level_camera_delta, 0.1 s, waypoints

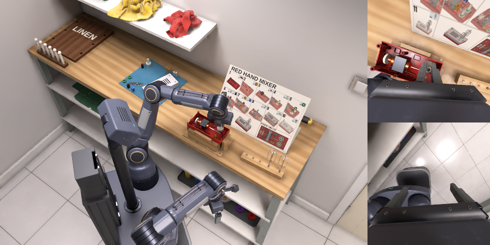R 89 1417 652, 0 100 0, 29 0 -96, 110. L 147 1355 1055, 10 95 28, 94 0 -35, 12. Base. Camera 1484, -2 79 62, 100 2 0

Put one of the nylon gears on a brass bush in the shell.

R500500500499499500500 L500503500500500500497 B500500500
